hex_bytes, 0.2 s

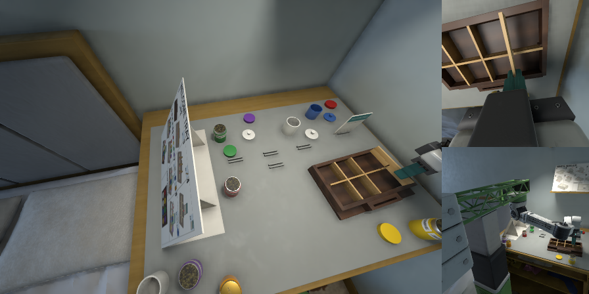R 580 442 176, 0 100 0, 96 0 27, 4. Base. Head -12 58. Camera 540, 0 85 53, 100 0 0

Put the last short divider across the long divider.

8047F6879800800800FFD800800800800800
